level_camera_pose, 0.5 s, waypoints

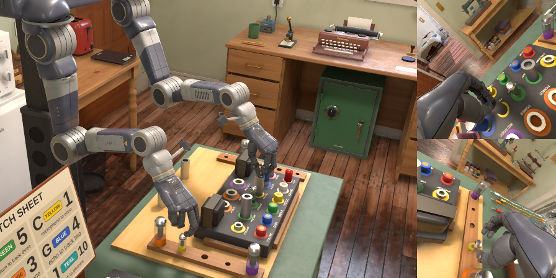R -20 813 1071, 1 100 0, 72 -1 -69, 33, tips 14 22 124, 23 71 125, 6 71 125, -10 40 66, -22 39 59. L 197 778 1306, 2 100 -3, -80 4 59, 0, tips 15 -43 122, 23 -51 123, 6 -54 123, -10 -41 64, -22 -40 58. Base. Camera 1754, 3 46 89, 100 -6 0
R495703518501600500572499431033t500500500i500500500m500500500r500500500l500500500 L549695576502600497420504559000t500500500i500500500m500500500r500500500l500500500 B500500500

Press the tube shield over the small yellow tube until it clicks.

R495704518500600500572499431033 L549698577500600500420500559000t502492497i499503499m500504498r500500498l501501499
